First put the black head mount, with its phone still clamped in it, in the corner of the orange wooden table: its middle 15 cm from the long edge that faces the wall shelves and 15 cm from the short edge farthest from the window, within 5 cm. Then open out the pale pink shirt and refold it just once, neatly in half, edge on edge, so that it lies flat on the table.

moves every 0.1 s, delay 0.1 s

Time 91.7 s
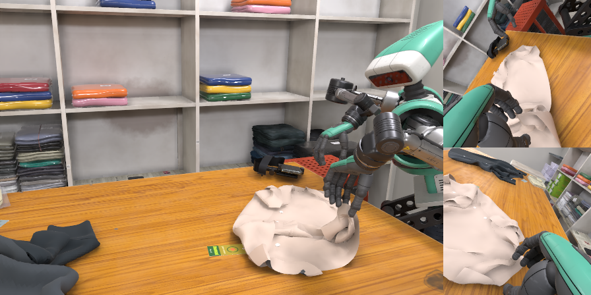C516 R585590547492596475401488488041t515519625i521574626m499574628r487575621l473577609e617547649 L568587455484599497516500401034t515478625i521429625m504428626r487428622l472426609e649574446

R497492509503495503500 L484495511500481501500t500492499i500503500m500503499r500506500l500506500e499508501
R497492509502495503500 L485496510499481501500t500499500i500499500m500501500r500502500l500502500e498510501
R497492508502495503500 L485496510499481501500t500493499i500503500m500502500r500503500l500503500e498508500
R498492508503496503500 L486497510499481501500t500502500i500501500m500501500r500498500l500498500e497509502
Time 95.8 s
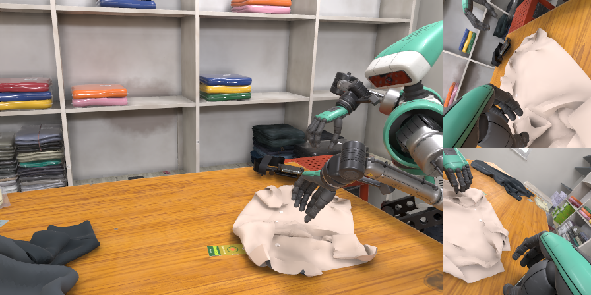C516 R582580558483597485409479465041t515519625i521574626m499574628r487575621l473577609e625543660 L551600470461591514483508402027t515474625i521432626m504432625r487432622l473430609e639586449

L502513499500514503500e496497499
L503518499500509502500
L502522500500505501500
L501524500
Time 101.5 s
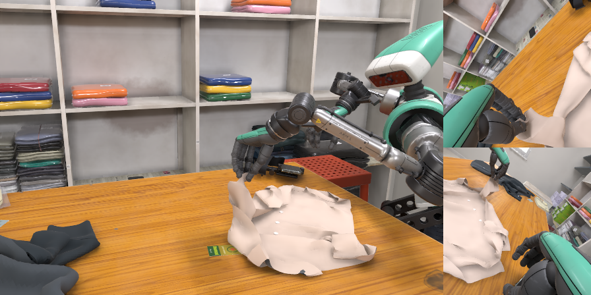C516 R582580558483597485409479465041t515519625i521574626m499574628r487575621l473577609e625543659 L512577477473596491564511424000t516458625i521445627m505446627r487453622l472451609e612567449

L477497503502480499500
L477499503502480499500
L477500503502481499500
L477502503503481499500
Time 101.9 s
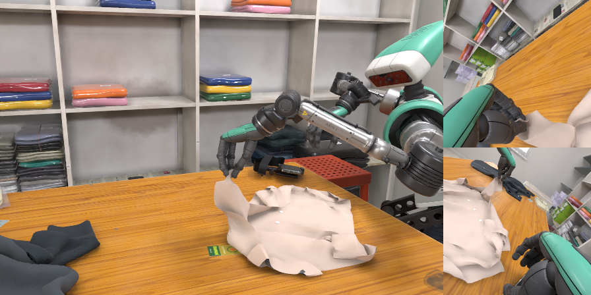C516 R582580558483597485409479465041t515519625i521574626m499574628r487575621l473577609e625543659 L504576478478597487581511442000t516458625i521444627m505446627r487453622l472451609e608563451

L476505503503480500500
L476507503503480501500
L476508503503480501500
L477509503503481501500
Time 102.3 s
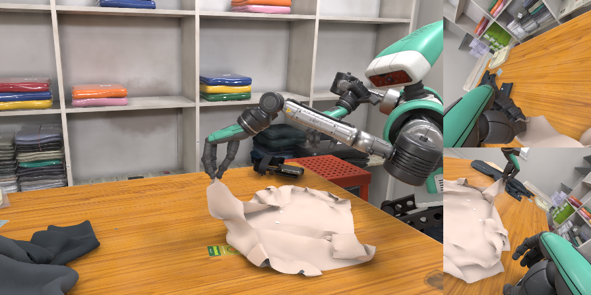C516 R582580558483597485409479465041t515519625i521574626m499574628r487575621l473577609e625543659 L493578480483598486595512470000t517457625i521444627m505446627r487453622l472451609e600558455

L477510503503481501500
L477510503503480501500
L477511502503480500500e479492515
L478512502503481500500e479494516
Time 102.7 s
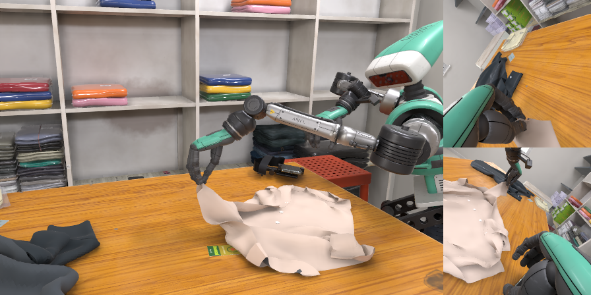C516 R582580558483597485409479465041t515519625i521574626m499574628r487575621l473577609e625543659 L483583481487598487599513497000t517457624i521444627m505446627r487453622l472451609e592554461

L478514502503481501500e479495519
L478516503503480502500e479494521
L478520503503480502500e478494524
L478523502503481503500
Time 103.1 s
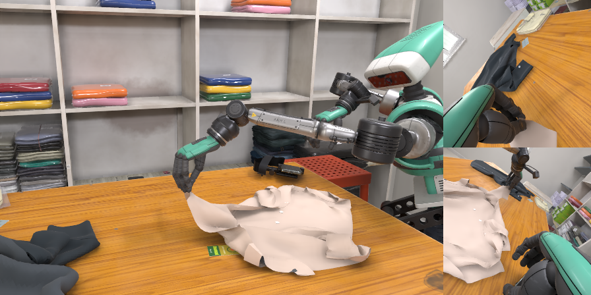C516 R582580558483597485409479465041t515519625i521574626m499574628r487575621l473577609e624543659 L476588482490599488597513521000t518456624i521443627m505446627r487453622l472451609e585552467

L478526501503481503500t504459474
L479528501502480503500e476499533
L479527502502481502500e475501539
L481522502502482502500e478505541
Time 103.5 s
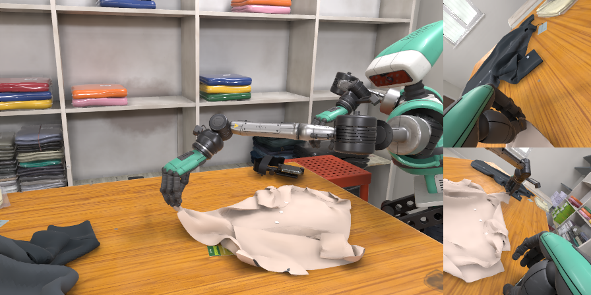C516 R582580558483597485409479465041t515519625i521574626m499574628r487575621l473577609e624543659 L466601483490599490585514551000t518456624i521443627m505446627r487453622l472451609e574551483

L484519502502485502500e480510541
L491512501501491502500
hold
hold
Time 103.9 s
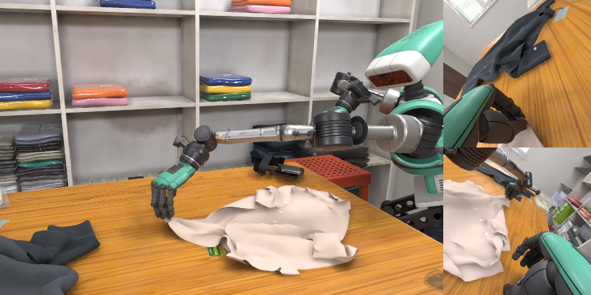C516 R582580558483597485409479465041t515519625i521574626m499574628r487575621l473577609e625543659 L460608484490599491575514565000t518456624i521443627m505446627r487453622l472451609e569554494

hold
hold
hold
hold
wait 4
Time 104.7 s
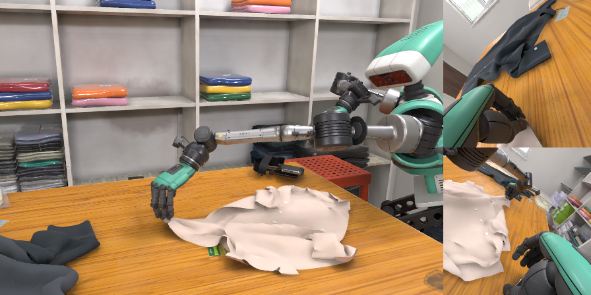C516 R582580558483597485409479465041t515519625i521574626m499574628r487575621l473577609e625543660 L460607483490599491575514565000t518456624i521443627m505446627r487453622l472451609e569554494

L497503510499504501500
L494506519498508502500
L493508524498509502500
L493508522499507502500
L495510521500504501500
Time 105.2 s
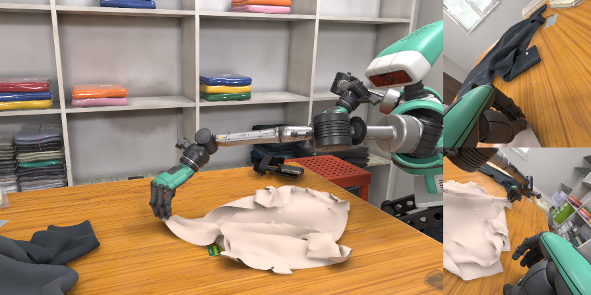C516 R582580558483597485409479465041t515519625i521574626m499574628r487575621l473577609e625543660 L458610491486599490580517557000t518456624i521443627m505446627r487453622l472451609e568555495

L497510518
L499507512
hold
hold
